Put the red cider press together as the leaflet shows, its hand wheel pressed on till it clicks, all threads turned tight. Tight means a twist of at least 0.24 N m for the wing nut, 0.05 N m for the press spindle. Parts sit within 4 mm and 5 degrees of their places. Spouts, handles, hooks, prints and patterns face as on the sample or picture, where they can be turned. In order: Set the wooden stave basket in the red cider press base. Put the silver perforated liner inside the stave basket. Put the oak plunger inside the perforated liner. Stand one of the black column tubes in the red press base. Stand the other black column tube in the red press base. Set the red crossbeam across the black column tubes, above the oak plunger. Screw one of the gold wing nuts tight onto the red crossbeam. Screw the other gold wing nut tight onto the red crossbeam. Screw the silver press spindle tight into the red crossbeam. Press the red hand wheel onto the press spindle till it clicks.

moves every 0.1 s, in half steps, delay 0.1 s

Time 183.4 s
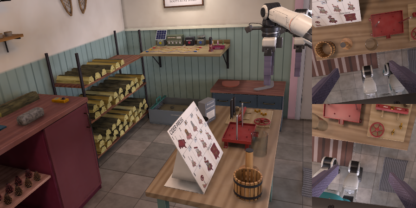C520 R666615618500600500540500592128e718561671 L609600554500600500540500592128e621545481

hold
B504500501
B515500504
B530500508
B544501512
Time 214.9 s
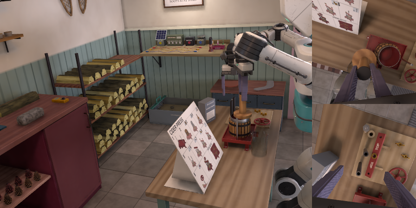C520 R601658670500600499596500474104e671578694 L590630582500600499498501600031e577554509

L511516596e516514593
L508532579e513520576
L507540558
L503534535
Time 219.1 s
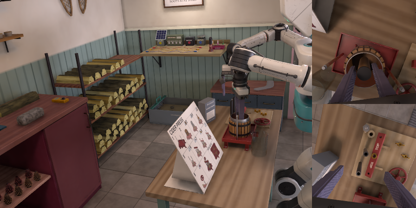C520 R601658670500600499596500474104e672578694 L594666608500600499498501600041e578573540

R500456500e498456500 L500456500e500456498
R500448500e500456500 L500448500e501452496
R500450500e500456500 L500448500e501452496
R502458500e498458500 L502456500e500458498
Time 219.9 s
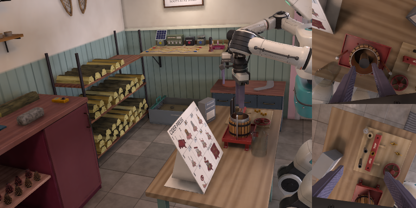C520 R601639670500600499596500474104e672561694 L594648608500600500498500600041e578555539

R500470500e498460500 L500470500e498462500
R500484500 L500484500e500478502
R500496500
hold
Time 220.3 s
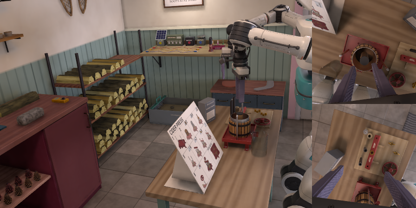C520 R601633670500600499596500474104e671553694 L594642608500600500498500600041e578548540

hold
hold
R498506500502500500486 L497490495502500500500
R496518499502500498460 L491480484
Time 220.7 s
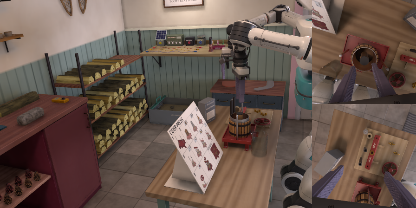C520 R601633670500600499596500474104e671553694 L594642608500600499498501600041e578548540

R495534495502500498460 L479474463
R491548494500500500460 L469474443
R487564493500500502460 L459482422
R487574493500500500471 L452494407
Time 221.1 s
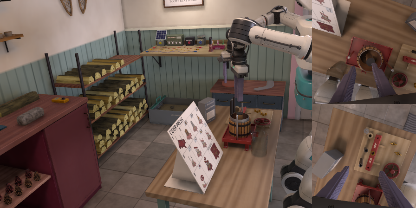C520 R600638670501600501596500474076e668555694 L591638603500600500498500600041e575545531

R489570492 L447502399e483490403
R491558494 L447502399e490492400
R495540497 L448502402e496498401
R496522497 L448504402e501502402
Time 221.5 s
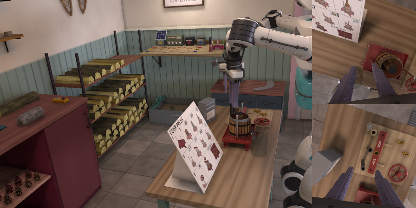C520 R597655668501600500596499474045e662560693 L578636580500600501498499600041e571542509

R498508500 L446502401e507506404
R500502500 L447502399e513508405
L449504400e519512408
L450504404e523512415
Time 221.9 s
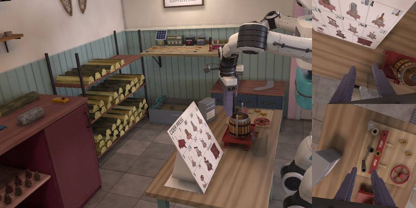C520 R597658668501600500596500474037e661561693 L567637558500600501498499600041e573544487

L454508413e525512427
L462512427
L473512450
L484510468
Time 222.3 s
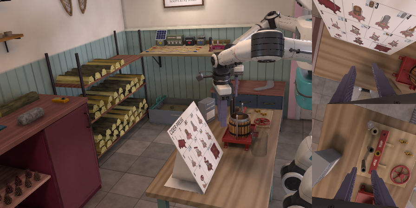C520 R597658668500600500596500474037e661561693 L557639540500600501498499600041e578547471

L491506486
hold
hold
hold
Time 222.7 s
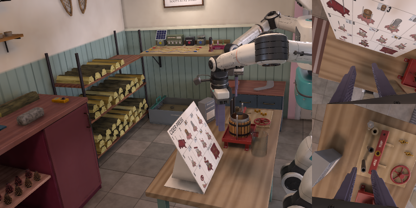C520 R597658668500600500596500474037e661561693 L555640535500600500498500600041e579548468

R498508500
R498518500
R500532498
R500540498500500502500
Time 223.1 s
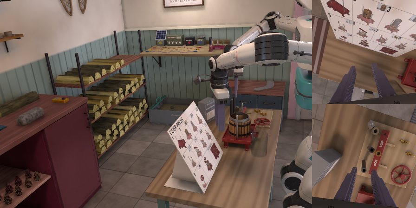C520 R597660668500600500596500474037e660561693 L555640535500600500498500600041e579548468

R498544500e485510495
R498542500e483508494
R498532500e490512498
R500522500
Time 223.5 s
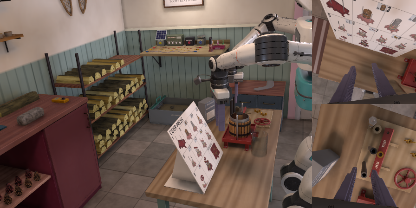C520 R596668668500600500596500474037e657564692 L555640535500600500498500600041e579549468

R502512500
R500504500
hold
R500500500500500500470
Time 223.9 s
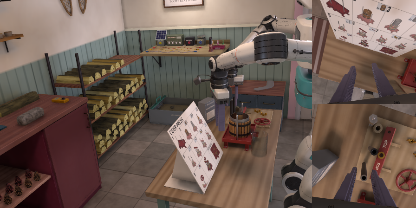C520 R596672668500600500596500474037e657566692 L555640535500600500498500600041e579548468

hold
hold
hold
hold
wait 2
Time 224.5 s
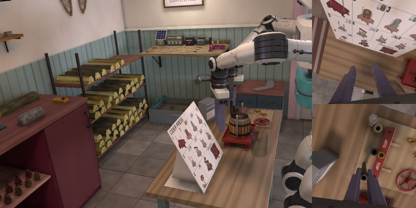C520 R596672668500600500596500474015e657566691 L555640535500600500498500600041e579548468

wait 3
R500488500
R498472498
R498448491
R496430481
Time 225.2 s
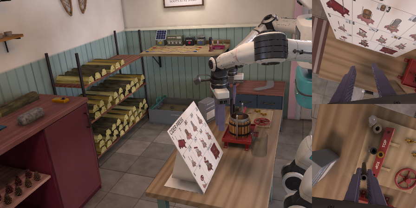C520 R596669667500600500596500474015e657565692 L555640535500600500498500600041e579548468

R493422454
R490426429
R487434412e463464482
R486444405
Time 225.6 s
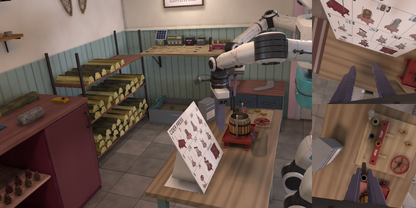C520 R595652656500600500596501474015e657559691 L555640535500600500498500600041e579548468

R485448403
R485450401
R485448401
R485448401e442466454
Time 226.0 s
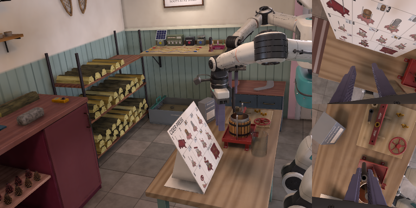C520 R592641635500600501596500474015e645552685 L555640535500600500498500600041e579548468

R486452399e441466447
R484456397e441472441
R484462397e442476435
R484468397e444480432
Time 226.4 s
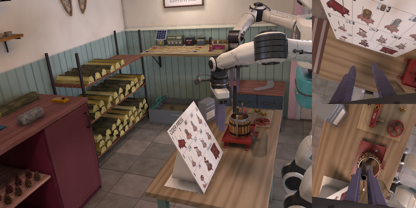C520 R589632615500600501596500474015e632545673 L555640535500600500498500600041e579548468

R486480405e450488433
R488490418e461492441
R491498441
R495502466
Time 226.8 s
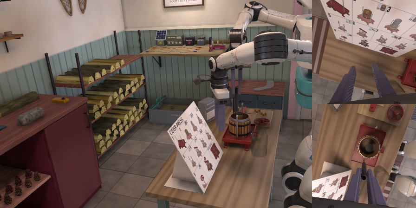C520 R586627593500600501596500474015e621542659 L555640535500600500498500600041e579548468

R497502485
R499500496
hold
hold
R500506502
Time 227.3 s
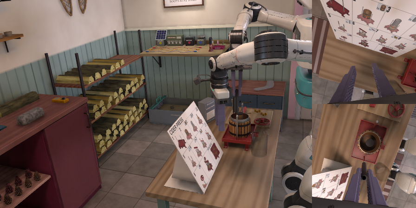C520 R585627590500600500596500474015e619543655 L555640535500600500498500600041e579548468

R500512502
R500516500
R500516500
R502516500
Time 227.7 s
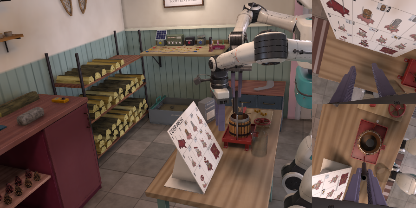C520 R585630590500600500596500474015e619544655 L555640535500600500498500600041e579548468

R500516500
R500514500
R500510500
R500506500
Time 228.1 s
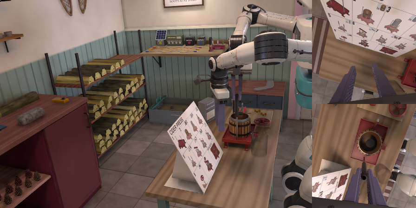C520 R585633590500600500596500474015e618546655 L555640535500600500498500600041e579548468

hold
hold
hold
R500508500
R500520500
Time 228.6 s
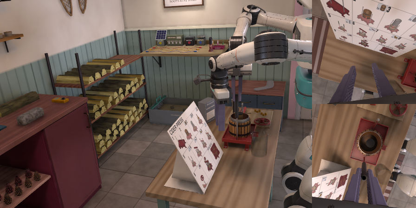C520 R585634590500600500596500474015e618546655 L555640535500600500498500600041e579548468

R500538500
R500554500
R500564500
R500568500
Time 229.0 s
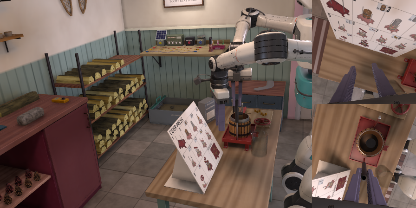C520 R585642590500600500596500474015e616550654 L555640535500600500498500600041e579548468

R500568500
R500566500
R500556500
R500544498e494522491
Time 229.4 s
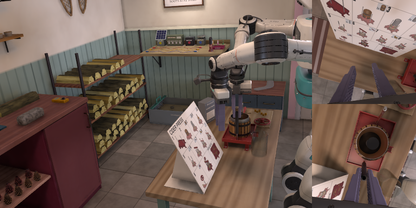C520 R585657590500600500596500473015e614559653 L555640535500600500498500600041e579548468

R500532500e497514495
R500520500e498510498
R500508500e498506498
Re500500500
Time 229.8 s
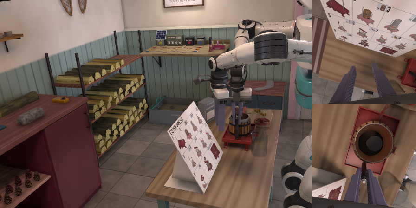C520 R585664590500600500596500474015e613563651 L555640535500600500498500600041e579548468

hold
hold
R500502500500500500513
hold
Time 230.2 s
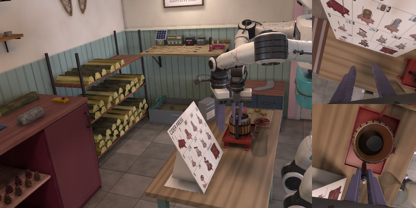C520 R585665590500600500596500474015e613563651 L555640535500600500498500600041e579548468

hold
hold
hold
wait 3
R500488500
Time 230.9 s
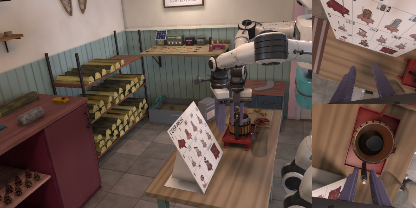C520 R585665590500600500596500474028e613563651 L555640535500600500498500600041e579548468

R502474502500500500509
R502454511
R504440521
R509442549
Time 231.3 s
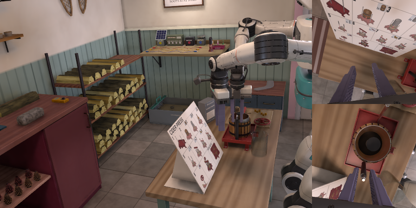C520 R586660591500600500596500474036e614560653 L555640535500600500498500600041e579548468

R517454579
R519474598e558476577
R522490604e563484574
R521500606500500498500e566494568
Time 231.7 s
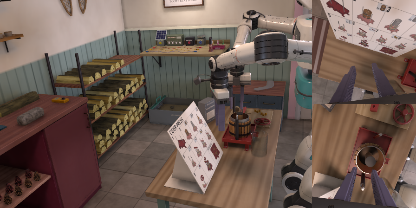C520 R589650606499600500596501474037e624553667 L555640535500600500498500600041e579548468

R521502606e570500565
R521502606e574502560
R522504604e573504552
R522508604e572508545
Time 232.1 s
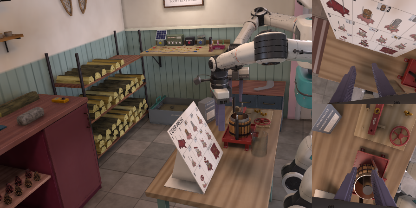C520 R593650629500600499596500474037e640552681 L555640535500600500498500600041e579548468

R522510604e572510539
R521510606e569510532
R521512606e568516528
R522514604e570530526
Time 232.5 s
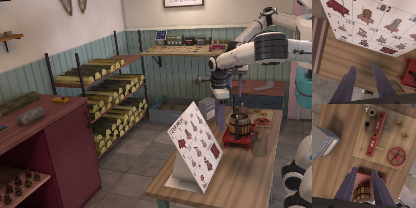C520 R598652652500600499596500474037e656555690 L555640535500600500498500600041e579548468

R523516600
R518518591
R514518574
R510516551
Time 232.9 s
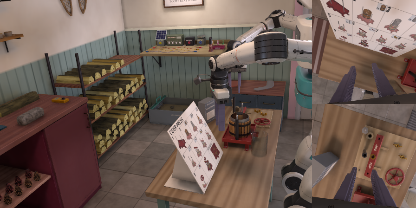C520 R602655674500600499596500474037e669560695 L555640535500600500498500600041e579548468

R506512530
R503506515
hold
hold
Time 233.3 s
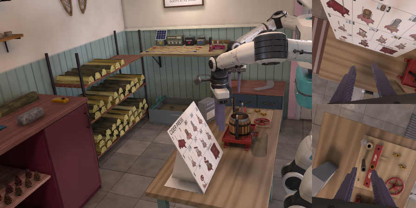C520 R604658682500600500596500474037e672561695 L555640535500600500498500600041e579548468

hold
hold
R498508498
R498518498
R498532498
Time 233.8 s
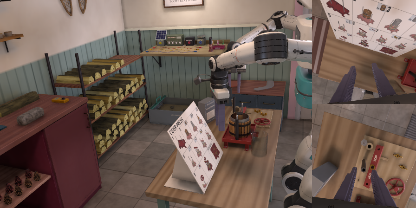C520 R604659681500600500596500474037e672562695 L555640535500600500498500600041e579548468

R498540498
R498544498
R500542500
R500534500
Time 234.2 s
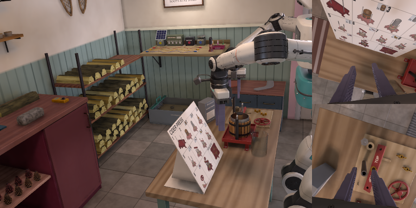C520 R604668681500600500596500474037e669564695 L555640535500600500498500600041e579548468

R500522500
R500510500
hold
hold
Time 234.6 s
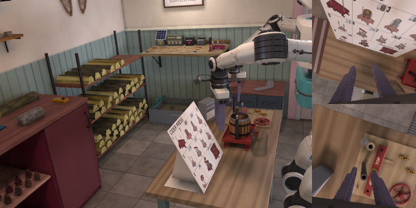C520 R604672681500600500596500474037e667566695 L555640535500600500498500600041e579548468

R500500500500500500470
hold
hold
hold
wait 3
